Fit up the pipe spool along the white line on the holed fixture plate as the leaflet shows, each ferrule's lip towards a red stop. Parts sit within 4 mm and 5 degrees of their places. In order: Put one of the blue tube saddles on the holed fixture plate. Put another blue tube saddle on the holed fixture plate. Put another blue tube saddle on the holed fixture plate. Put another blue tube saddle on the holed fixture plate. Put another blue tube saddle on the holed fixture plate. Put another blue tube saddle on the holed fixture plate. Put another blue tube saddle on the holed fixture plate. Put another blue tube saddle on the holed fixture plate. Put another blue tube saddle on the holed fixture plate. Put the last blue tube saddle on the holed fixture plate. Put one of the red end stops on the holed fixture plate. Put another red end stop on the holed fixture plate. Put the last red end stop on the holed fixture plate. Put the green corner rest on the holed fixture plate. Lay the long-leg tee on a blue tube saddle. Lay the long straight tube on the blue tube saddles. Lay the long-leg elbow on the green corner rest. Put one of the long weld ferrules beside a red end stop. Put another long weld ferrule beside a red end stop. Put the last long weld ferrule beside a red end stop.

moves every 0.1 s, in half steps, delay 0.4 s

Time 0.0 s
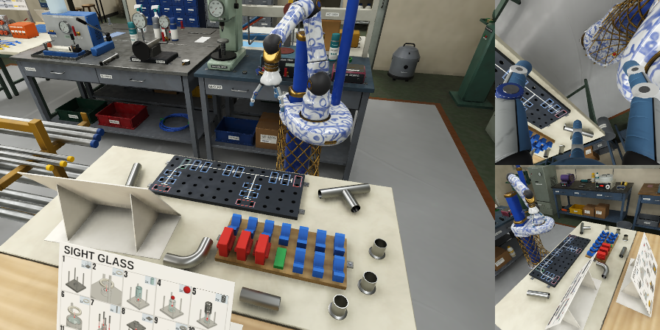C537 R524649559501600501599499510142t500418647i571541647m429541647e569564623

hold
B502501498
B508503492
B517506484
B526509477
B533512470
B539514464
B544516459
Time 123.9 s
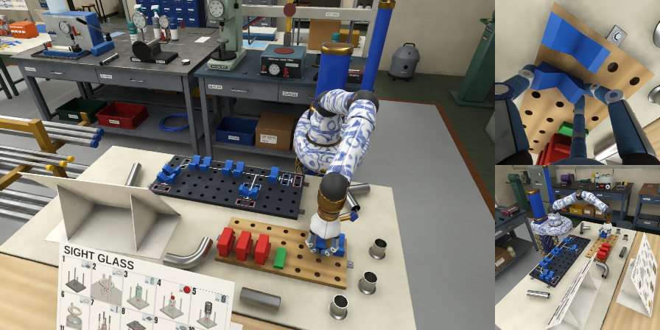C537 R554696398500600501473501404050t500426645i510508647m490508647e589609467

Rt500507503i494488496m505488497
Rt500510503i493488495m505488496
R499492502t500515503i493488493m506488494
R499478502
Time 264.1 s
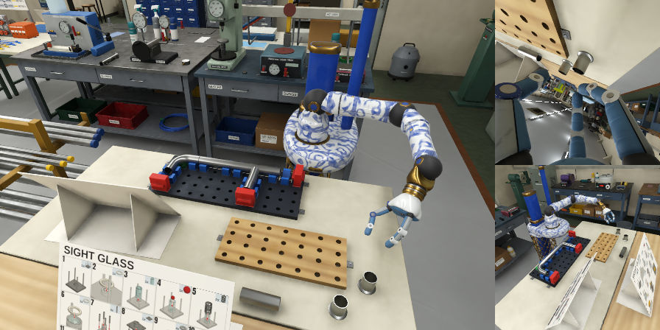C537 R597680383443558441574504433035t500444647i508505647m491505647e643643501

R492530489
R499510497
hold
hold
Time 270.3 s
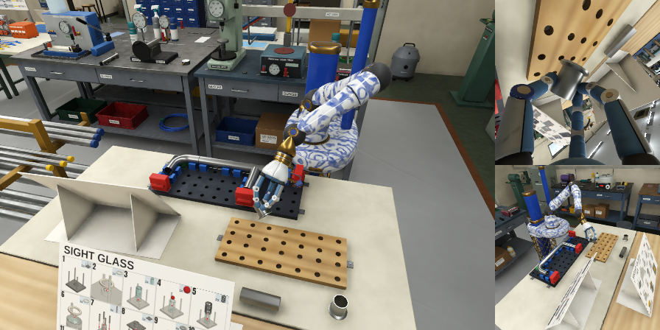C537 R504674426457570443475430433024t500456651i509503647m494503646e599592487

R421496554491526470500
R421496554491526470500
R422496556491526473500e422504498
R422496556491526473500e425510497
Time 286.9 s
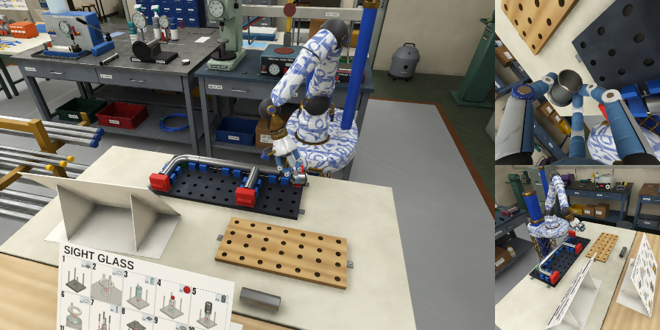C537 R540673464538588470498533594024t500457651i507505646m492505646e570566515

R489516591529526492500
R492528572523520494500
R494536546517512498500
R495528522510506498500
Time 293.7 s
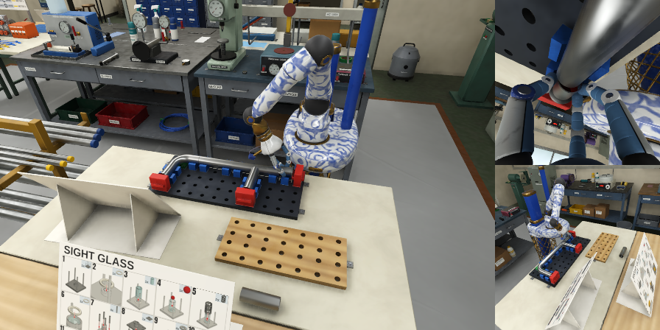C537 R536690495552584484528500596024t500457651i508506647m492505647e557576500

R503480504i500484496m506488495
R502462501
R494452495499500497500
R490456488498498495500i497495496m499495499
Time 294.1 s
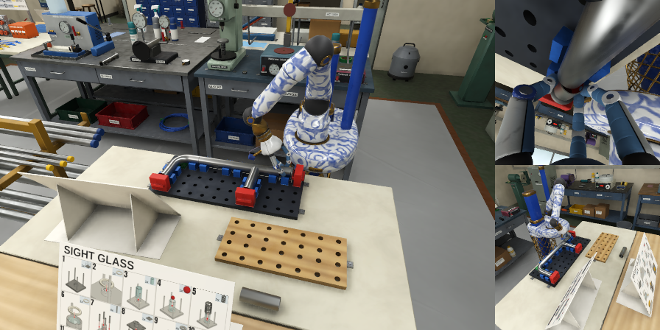C537 R536690495552584485528500596025t500460651i507508648m492507647e557576500

R491474491i494493495m498493499
R497490496i493490493m497490499
Ri492485492m498486498
Ri492481491m499484496
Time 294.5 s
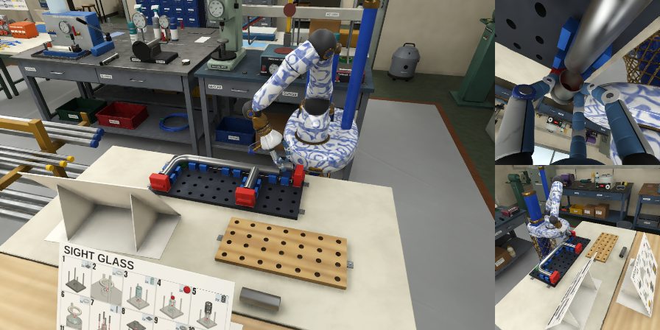C537 R535681494554583485528500596025t500459651i509507648m494507647e560572506

Ri493480492m502483495
R505500498499502497500
R508500497498502495500
R505504498498500495500
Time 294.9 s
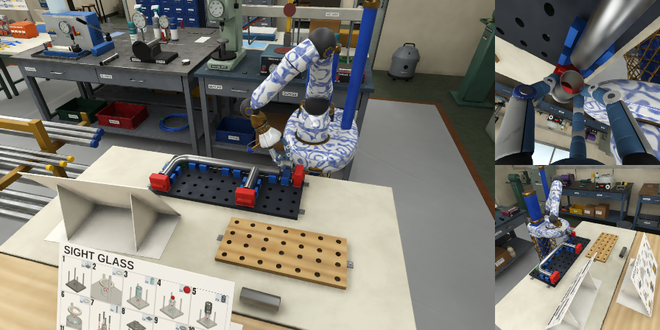C537 R535680493554583485528500596024t500459651i506507646m491506648e560571506

R503508499
R500510500
R499510502
R492508503
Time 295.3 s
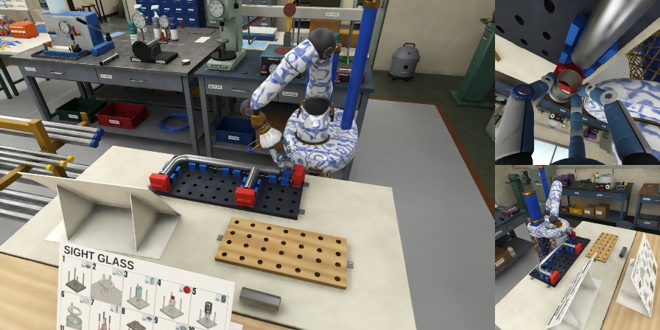C537 R536680493556581484528500596024t500457651i505504646m490503648e559572505

R489504503
R492504503
R498508504
R501514503
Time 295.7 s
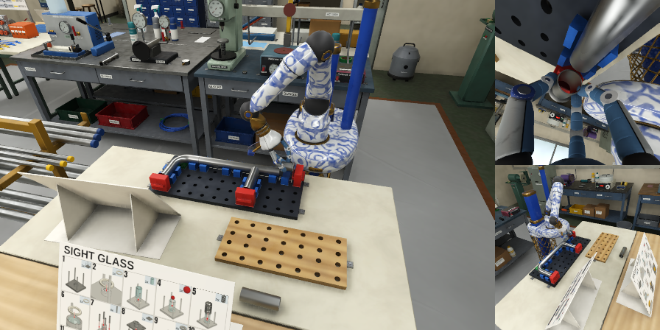C537 R535682493557581484528500596024t500457652i505504646m490503648e557574503

R503518504
R504520505
R505520503
R504518502
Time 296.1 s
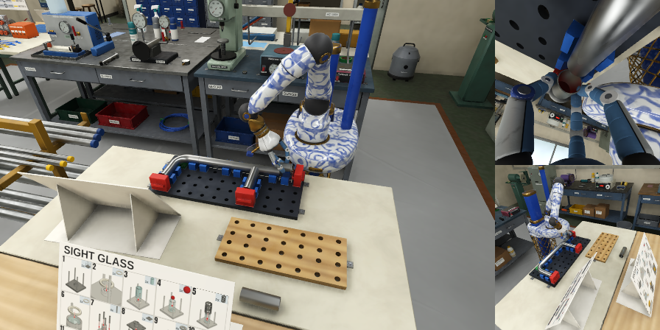C537 R535684493557581484528500596024t500456652i505504646m490503648e556575502

R501514503
hold
hold
hold
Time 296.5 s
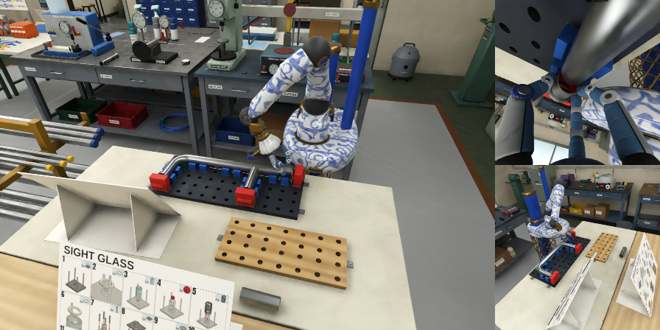C537 R536689494557581484528500596024t500456652i505504646m490503648e554577499

R501500503
R502500505
R502500505
hold
hold
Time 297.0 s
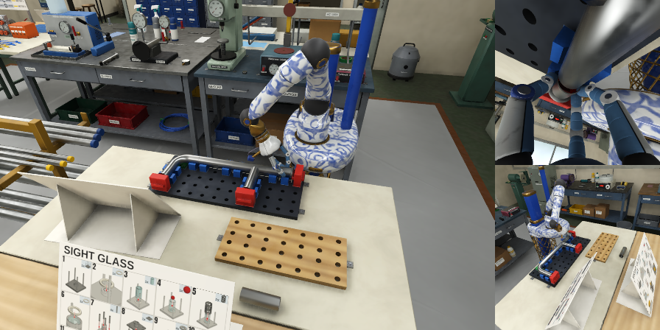C537 R536690494556581484528500596024t500456652i505504646m490503648e554577499

hold
Rt500477497i503502500m502504498
Rt500472497i504502500m502506498
Rt500469496i505504501m502509498
Rt500486496i502502501m500502500
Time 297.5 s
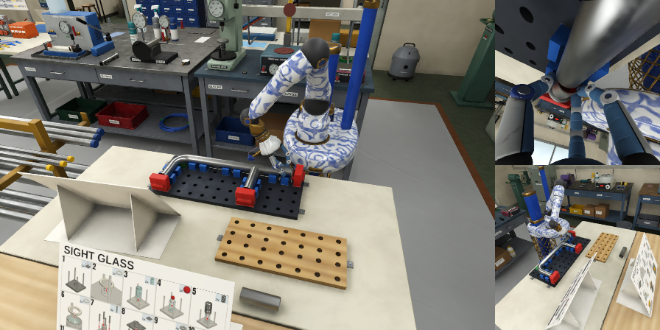C537 R536690495556581483528500596024t500456652i505504646m490503648e554577499

Rt500507498i500500501m499498501
Rt500512500m499496501
Rt500512500i498498500
Rt500507500i498498500
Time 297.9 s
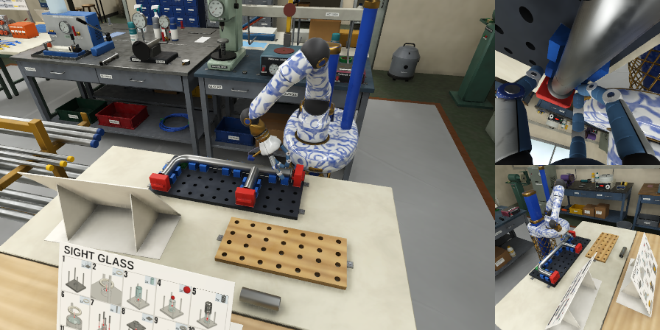C537 R536690495556581484528500596047t500427648i509506646m493509645e554577499

Ri499499500
Rt500503500i501500500
hold
Rt500502499
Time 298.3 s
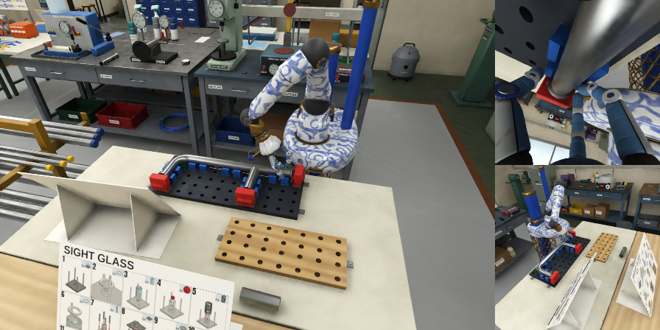C537 R536690495556581484528500596037t500439647i508505647m492505646e554577499

R500498500
R495488506t500501500
R488476510
R484466514e507488517
R483462516e507488517
R488476510
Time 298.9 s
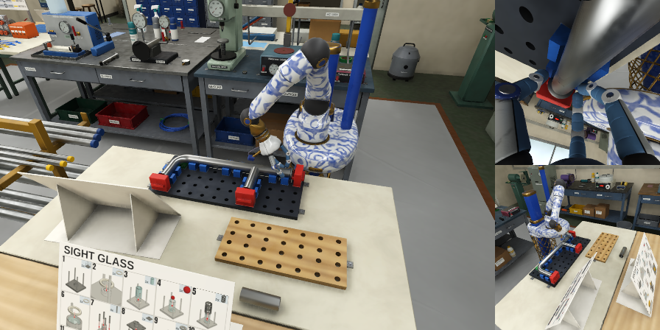C537 R536689495557581484528500596034t500443646i508504647m492505646e554577500

R495492504
hold
hold
R501474498504500513500t500518500i525515500m475514500
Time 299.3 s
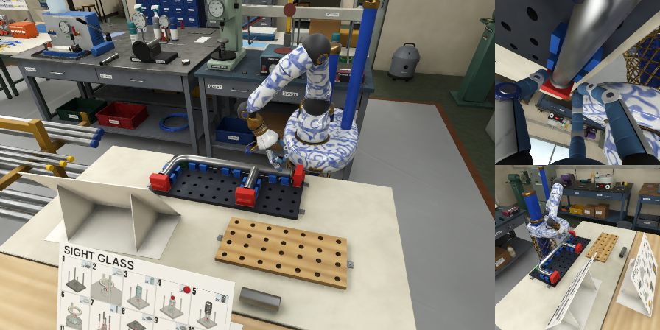C537 R533682498556581483528500596034t500444647i508504647m492505646e555574503

R501450498509500527500t500512500i530518500m470517500
R506438501508500533500t500502500i530518500m470517500
R506440501509500531500t500489499i523513499m477513499
R506448501510500525500t500484500i519511500m481511500
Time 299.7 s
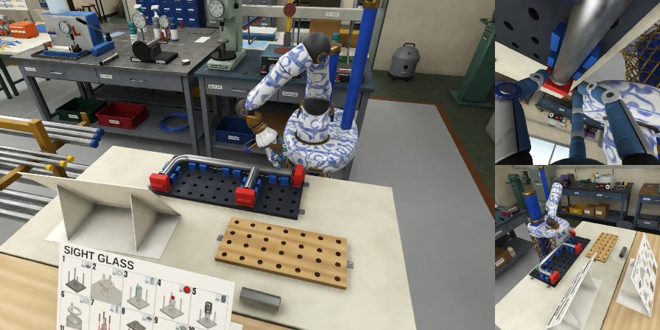C537 R532682498556582484528499596035t500444647i509505647m491505646e558572506

R504464497508500520500t500483500i517510500m483510500
R500472496504500518500t500484500i516509500m484509500
R498458495505500525500t500485500i516509499m484509499
R505446496507500530500t500486500i515508499m485508499
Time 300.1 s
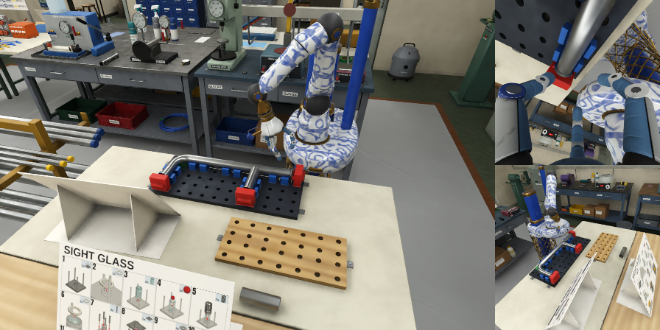C537 R533669499535593490528500596085t500448647i543525647m457525647e568560538

R504442497509500531500
R503444499509500531500t500493499e532502530
R504462497507500522500e536498509
R504484500504500509500
